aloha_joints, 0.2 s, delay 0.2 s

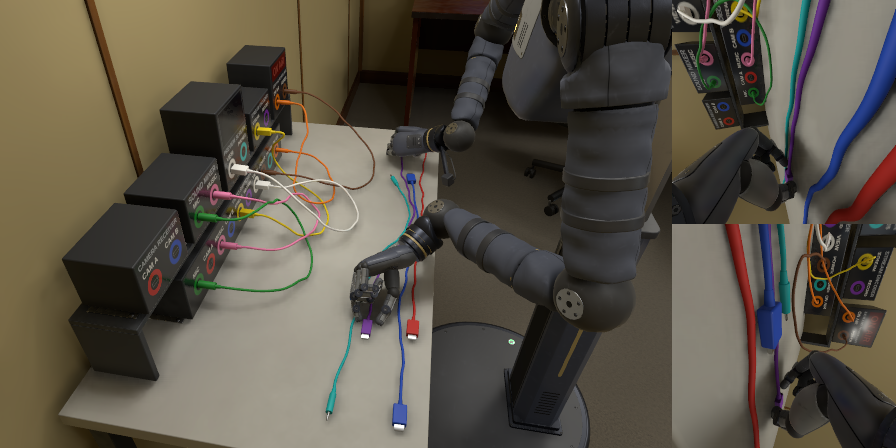R joints 11 54 -85 110 -39 -92 62, 311 -354 10, 20 -79 -59, 97 22 3, 15, tips 13 26 124, 15 68 125, 6 44 74, -10 41 65, -21 39 59. L joints -11 22 -50 103 -57 -92 38, 317 247 11, 3 81 -59, -100 1 -3, 11, tips 13 -28 124, 15 -65 126, 6 -44 75, -10 -40 66, -22 -39 60. Torso joints 800. Base. Camera 266 829 673, 15 -78 -61, -98 -18 0
[-0.199, 0.389, -0.870, 1.805, -0.998, -1.605, 0.671, 0.12, 0.013, -0.028, 0.124, 0.015, -0.065, 0.126, 0.006, -0.044, 0.075, -0.010, -0.040, 0.066, -0.022, -0.039, 0.060, 0.186, 0.938, -1.478, 1.921, -0.682, -1.604, 1.086, 0.15, 0.013, 0.026, 0.124, 0.015, 0.068, 0.125, 0.006, 0.044, 0.074, -0.010, 0.041, 0.065, -0.021, 0.039, 0.059, 0.800, 0.000, 0.000, 0.000]

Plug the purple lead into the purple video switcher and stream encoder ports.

[-0.199, 0.392, -0.871, 1.808, -0.996, -1.602, 0.670, 0.10, 0.016, -0.031, 0.124, 0.015, -0.062, 0.126, 0.006, -0.044, 0.075, -0.011, -0.040, 0.066, -0.022, -0.039, 0.060, 0.185, 0.939, -1.481, 1.916, -0.688, -1.596, 1.089, 0.00, 0.016, 0.039, 0.121, 0.017, 0.056, 0.123, 0.006, 0.044, 0.071, -0.010, 0.041, 0.063, -0.021, 0.039, 0.057, 0.799, 0.000, 0.000, 0.000]
